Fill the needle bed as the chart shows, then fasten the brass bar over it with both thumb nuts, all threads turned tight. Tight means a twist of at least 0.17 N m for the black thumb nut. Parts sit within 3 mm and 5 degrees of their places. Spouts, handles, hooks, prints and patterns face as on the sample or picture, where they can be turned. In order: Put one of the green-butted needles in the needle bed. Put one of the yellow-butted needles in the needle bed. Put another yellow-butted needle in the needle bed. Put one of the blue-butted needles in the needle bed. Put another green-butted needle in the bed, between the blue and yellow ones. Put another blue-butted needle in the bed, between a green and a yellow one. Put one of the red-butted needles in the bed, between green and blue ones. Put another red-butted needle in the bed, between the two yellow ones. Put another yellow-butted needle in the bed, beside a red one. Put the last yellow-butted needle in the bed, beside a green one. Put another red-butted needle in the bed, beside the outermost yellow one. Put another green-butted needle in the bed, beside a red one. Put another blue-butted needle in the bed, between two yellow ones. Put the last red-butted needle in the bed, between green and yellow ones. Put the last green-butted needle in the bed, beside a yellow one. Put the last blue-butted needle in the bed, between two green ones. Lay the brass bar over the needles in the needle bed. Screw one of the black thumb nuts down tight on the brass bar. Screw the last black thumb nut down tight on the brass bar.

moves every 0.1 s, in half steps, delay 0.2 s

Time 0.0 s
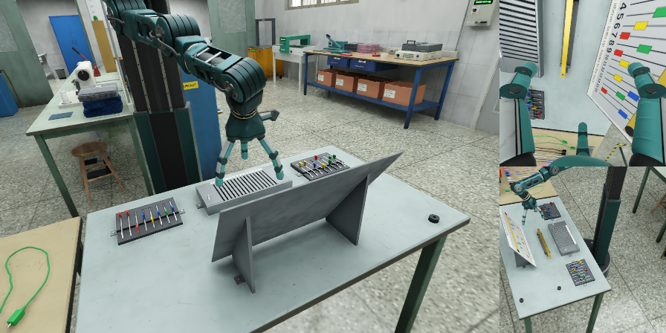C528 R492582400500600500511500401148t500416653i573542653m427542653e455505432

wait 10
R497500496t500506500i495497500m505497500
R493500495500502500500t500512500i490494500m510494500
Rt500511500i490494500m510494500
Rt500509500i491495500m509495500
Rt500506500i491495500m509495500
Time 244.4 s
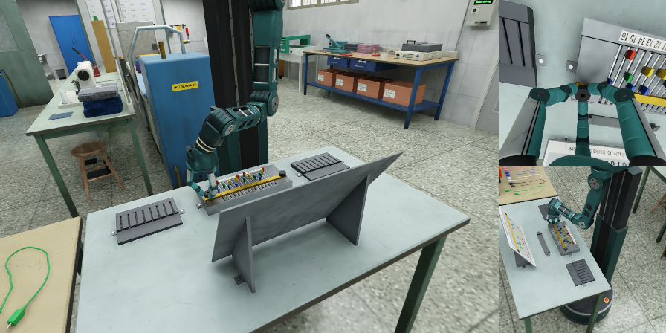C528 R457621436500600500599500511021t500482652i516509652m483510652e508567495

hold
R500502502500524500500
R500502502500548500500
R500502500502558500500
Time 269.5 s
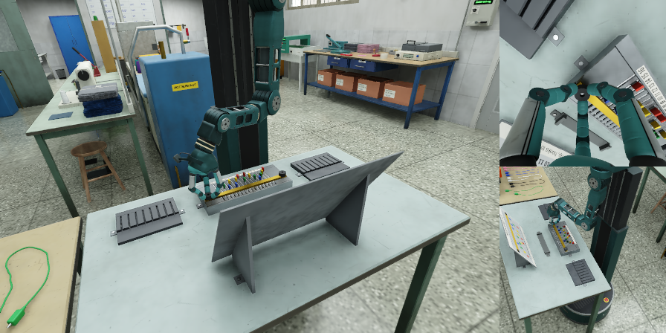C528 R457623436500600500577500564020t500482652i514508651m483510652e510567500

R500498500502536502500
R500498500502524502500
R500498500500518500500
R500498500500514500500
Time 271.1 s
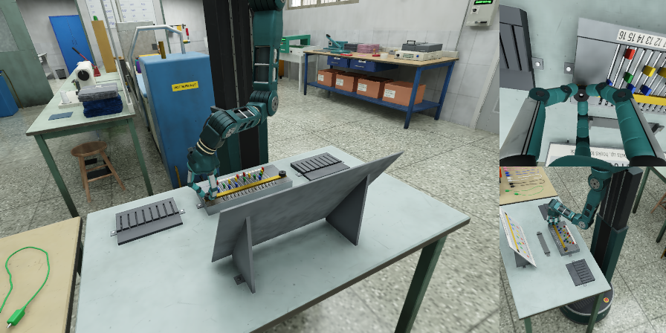C528 R457623437500600500600500506019t500482652i513507651m482510652e508566495

Ri470485477m537480471
Ri470486477m537479471
Ri470486477m537479471
Ri470486478m537479471
R500500498500504500500i470486478m537479471
R500500498500508500500i470486478
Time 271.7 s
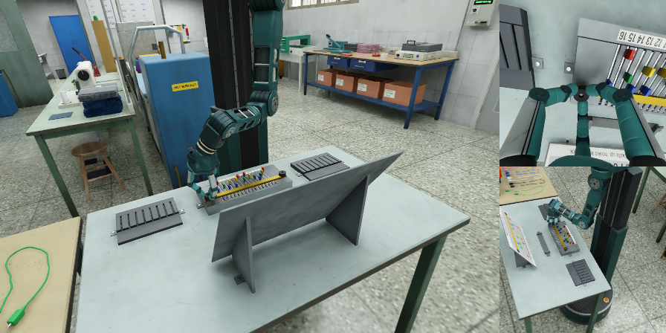C528 R457623437500600500600500508019t500482652i513507651m482510652e508567495

R500500498500508500500t499529482i470486478
R500500498500508500500t499529482i470487478
Rt499529482i470487478
Rt499529482i470487478
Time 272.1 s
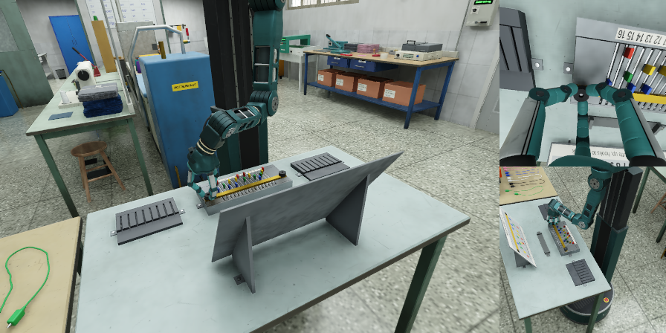C528 R457623437500600499600500505019t500482652i513507651m482510652e508566495

Ri469487478
Ri469487478m537479470
Rt499527484i473487481m534480474
Rt500513494i486495493m517490491
Rt500499500i500500501m500500501
Ri501500500m499500500
Rt500499500i501501500m499501500
R500502498502502500500t500499499i501501499m499501499
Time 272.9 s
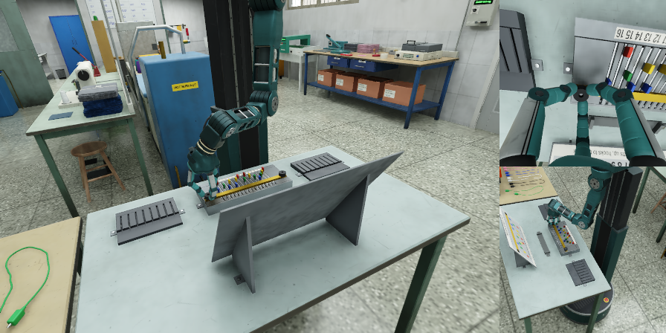C528 R457622437500600499600500503022t500480652i514508652m481511653e508566494

Rt500497499i502501499m498501499
Rt500496499i502501499m497502499
Rt500498500i502501499m498501500
hold
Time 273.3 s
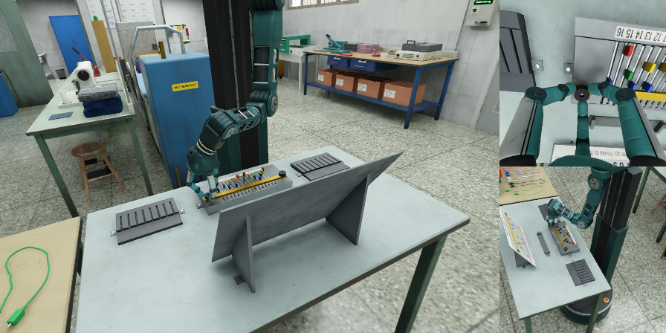C528 R457623436500600500600500502027t500478651i516509651m479512652e508566494

Rt500499501i503502501
Ri504502502
hold
Rm501500500
hold
Rt500498500i502501500m499500500
R500498500t500492500i507504500m494503500
R500494500t500487500i511507500m490506500
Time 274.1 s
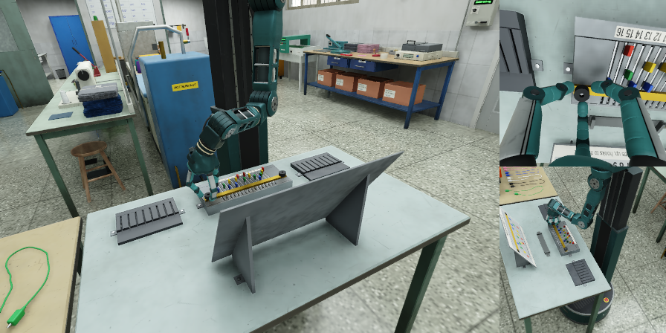C528 R457623436500600500600500502033t500475652i521512652m478513652e508566494

R500486500i510506500m490506500
R500480500t500493500
R500476500
R500474500
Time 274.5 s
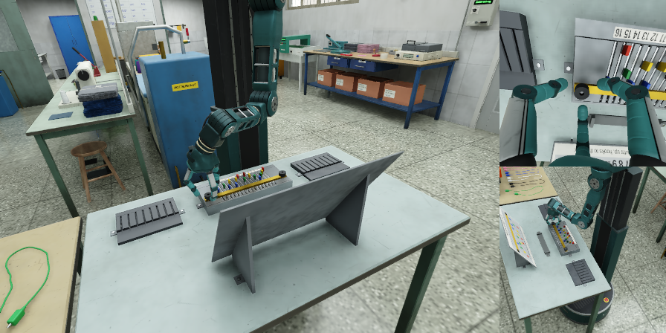C528 R457621436500600500600500502056t500463652i531518652m469518653e508566494

R503476504
R503480506
R513474516
R524458528
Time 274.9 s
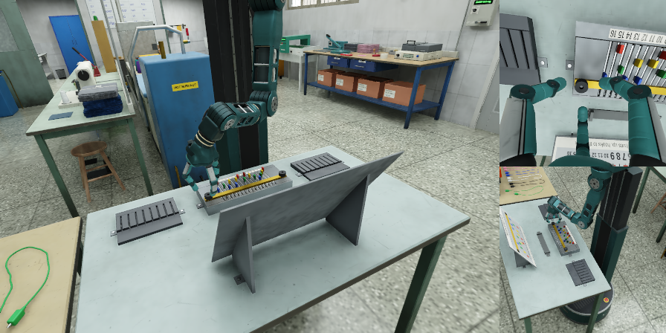C528 R457616437500600500600500502060t500462652i533519652m467519653e507566494

R534448542
R541444553
R540452551
R537460544
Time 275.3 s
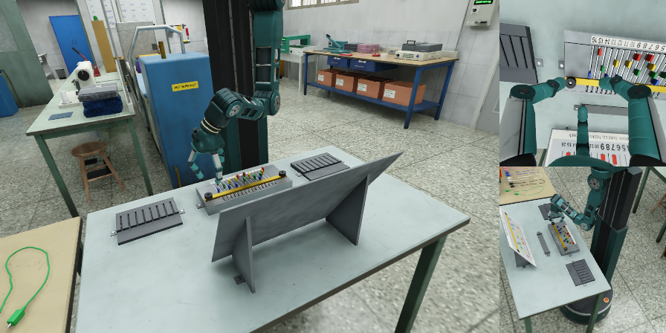C528 R463607443500600500600500502060t500462652i533519652m467519653e510567498

R524474530
R513486516
hold
hold
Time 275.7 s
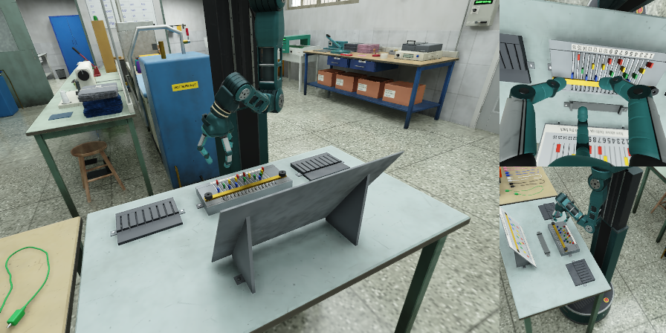C528 R469599452500600500600500502060t500462652i533519652m467519653e514567506

R500500500
hold
hold
hold
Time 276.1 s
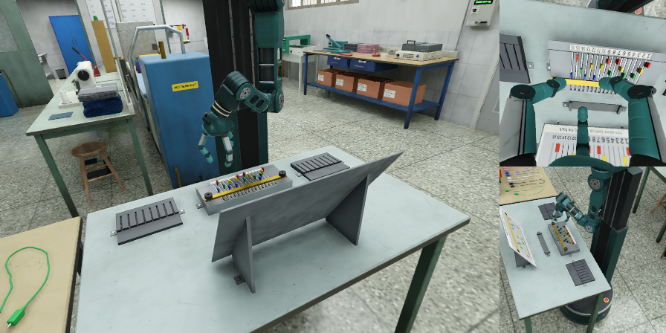C528 R470599452500600500600500502060t500462652i533519652m467519653e515567506

hold
hold
hold
hold
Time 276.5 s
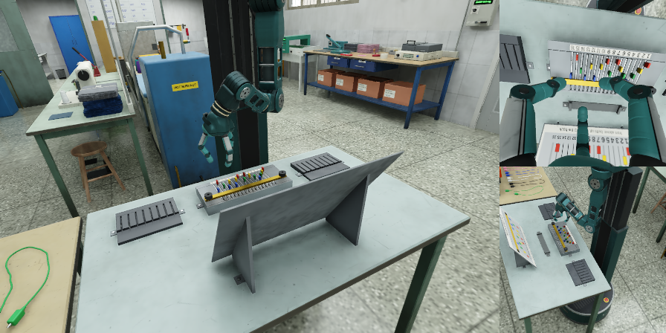C528 R470599452500600500600500502060t500462652i533519652m467519653e515567506

hold
hold
hold
hold
